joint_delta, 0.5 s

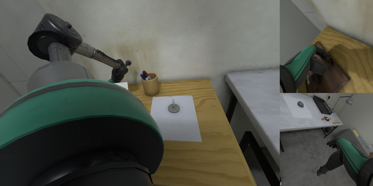R joints 52 121 -19 133 104 -58 33, 409 -330 265, 0 0 -100, 100 0 0, 96, tips 15 -12 123, 21 106 124, 4 106 125, -13 107 122, -28 104 102. L joints 27 115 -70 84 86 -56 119, 166 774 8, 0 0 -100, 67 -74 -1, 15, tips 15 -31 124, 25 -62 126, 6 -61 125, -10 -40 62, -21 -40 56. Torso joints 173. Base. Head 67 32. Camera 129 83 462, 20 78 -59, 90 -39 -20

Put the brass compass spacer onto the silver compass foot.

R498500503500499499502500 L503503500500505498492485t501483494i498511496m500508496r500500496l500500497
